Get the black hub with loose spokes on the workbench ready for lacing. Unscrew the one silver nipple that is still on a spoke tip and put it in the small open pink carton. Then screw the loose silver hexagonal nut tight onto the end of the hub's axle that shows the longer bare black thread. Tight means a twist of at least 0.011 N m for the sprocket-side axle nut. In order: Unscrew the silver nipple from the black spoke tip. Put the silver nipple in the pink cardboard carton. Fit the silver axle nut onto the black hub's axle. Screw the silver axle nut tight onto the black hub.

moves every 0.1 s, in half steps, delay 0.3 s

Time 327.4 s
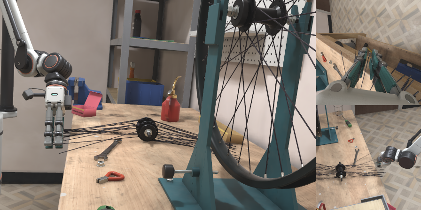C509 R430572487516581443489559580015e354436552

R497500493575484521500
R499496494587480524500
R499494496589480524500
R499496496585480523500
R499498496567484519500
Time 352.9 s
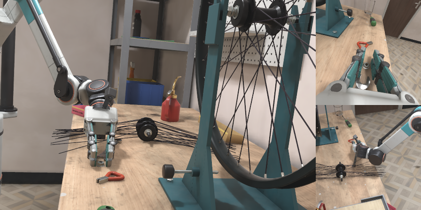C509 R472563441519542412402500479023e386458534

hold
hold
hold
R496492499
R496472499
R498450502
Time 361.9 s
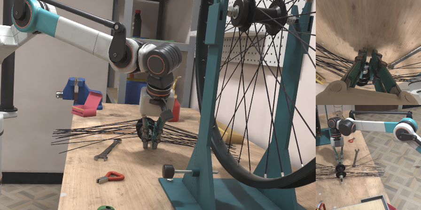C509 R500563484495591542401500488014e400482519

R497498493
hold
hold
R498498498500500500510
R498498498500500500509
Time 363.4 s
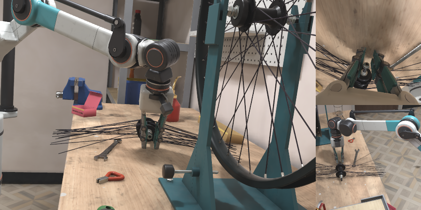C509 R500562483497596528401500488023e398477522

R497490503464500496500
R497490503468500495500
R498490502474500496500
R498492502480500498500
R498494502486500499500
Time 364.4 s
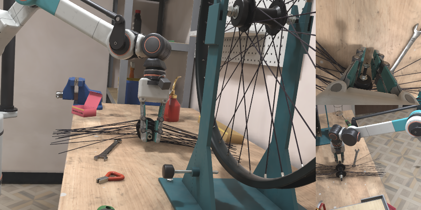C509 R500560485502598481401500488023e391460538

R493496503508498448500
R487494501509498432500
R492496500510500426500
R494500499511500425500
R494502499509500422500
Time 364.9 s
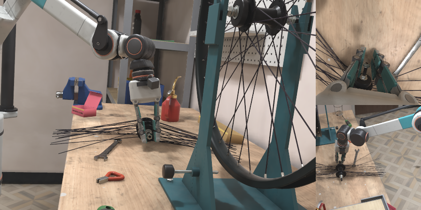C509 R499560485521596484403519488023e384454539

R492500498509500424500
R492500498510500430500
R493500496508500448500
R495498497505502468477
R498498500502500484500
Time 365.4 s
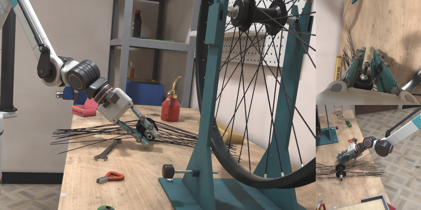C509 R498561485583555491444583493023e373448535

R498498502
hold
R498496502499500504500
R500494502498500520500
R500492500496500538500
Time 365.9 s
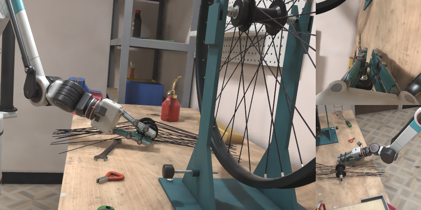C509 R497561484593536492463593495014e378454529

R502492502493500558500
R502492500491500574500
R504492501490500590500
R506494501488502600500
R506494501487502593500
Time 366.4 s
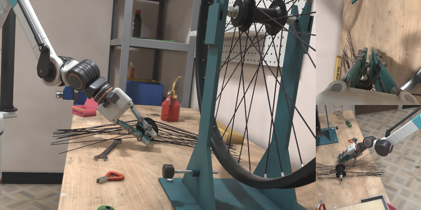C509 R498561485579561491439578492014e373448535

R506496501488502581500
R504496501490502574500
R504498501491500566500
R504500501492500556500
R502500500493500550500
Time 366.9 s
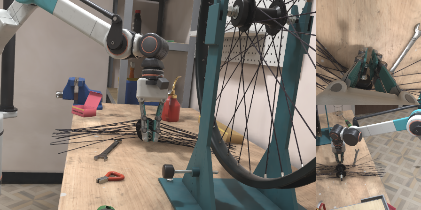C509 R500560485498598481401496487014e390459539

R500500502495500540500
R500500502498500528510
R498500502499500512509
hold
hold
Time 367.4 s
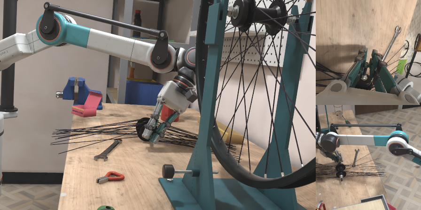C509 R501560485456586475413452489014e413490537

R498498498501500494500
R498498498503500478500
R494496499504500464500
R490494500505500458500
R492494500507500452500
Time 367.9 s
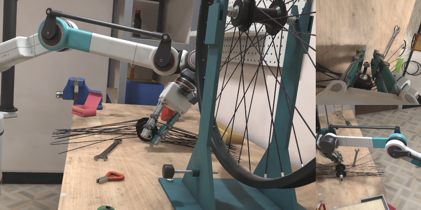C509 R501560485452584475415449489023e415494537

R494496499509500443500
R492494498509500432500
R490494498510500426500
R490498500512500410500
R492500498513500396500
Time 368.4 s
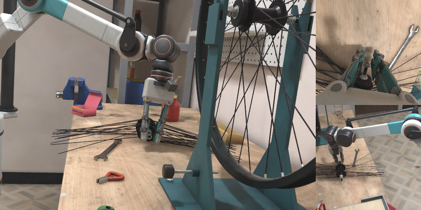C509 R500560485498598481401495487023e396465538

R490498498514500403500
R490500498512500412500
R495502497509500426500
R495502497506500446500
R496500499506500466477
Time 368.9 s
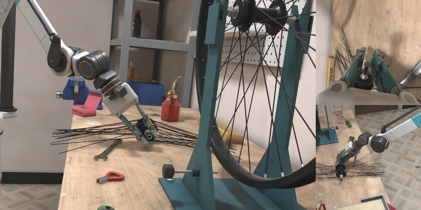C509 R498560485574567491433573492023e373447538

hold
hold
R500498500500500500500
R500498500498500508500
R500494500496500526500
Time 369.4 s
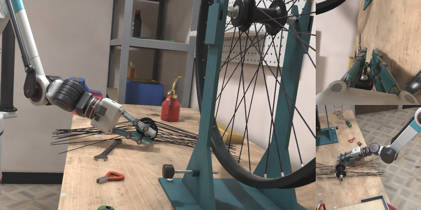C509 R497561485593537492463593496016e378453529

R500492502493500548500
R502492502493500566500
R504492501490500580500
R504492501487500593500
R506492501486502599500
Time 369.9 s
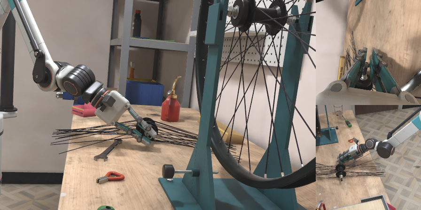C509 R498561485580560491440579492016e374449534

R506494501488502590500
R506494501491502578500
R504496501490502572500
R502498500492500564500
R502498500494500556500
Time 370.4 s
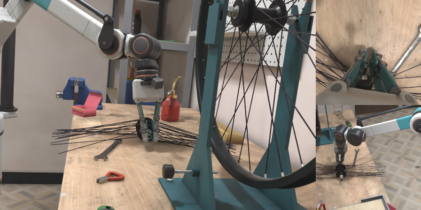C509 R499560485507598482401505487014e386456539

R500498500494500546500
R500500500494500534510
R498500500498502520509
hold
R498498502500500502500
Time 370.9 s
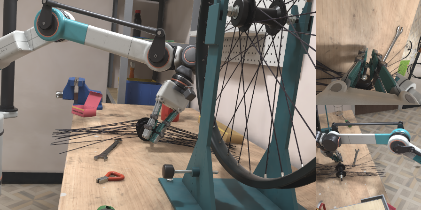C509 R501560485459588476411455488014e411487537

R498498502
hold
hold
hold
R496496499502500482500
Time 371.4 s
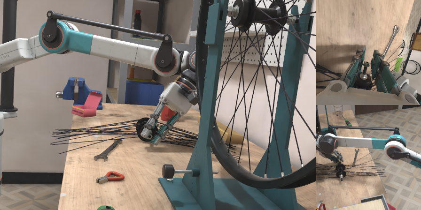C509 R501560485451583475416447490023e415496537

R494496499504500464500
R488494497506500456500
R492494498506500454500
R494496499508500444500
R492496498509500434500
R488494497510500428500
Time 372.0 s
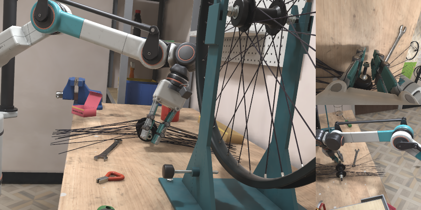C509 R500560485470592477406466489023e406478538

R490496498511500414500
R492500498513500398500
R490500498513500398500
R490500498512500410500
R493500496509500424500
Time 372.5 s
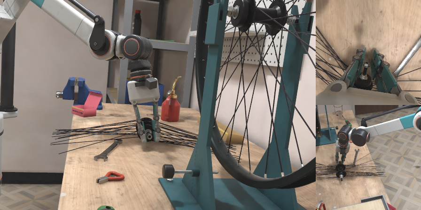C509 R499560485532593485406531488023e380451539

R495500497507500442500
R496500499504500462477
R498500500502500482500
hold
hold
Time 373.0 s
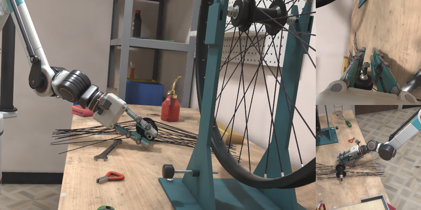C509 R497561485587548491452587494023e376451531

hold
hold
R498496500501500506500
R498494500497500522500
R500494500495498542500
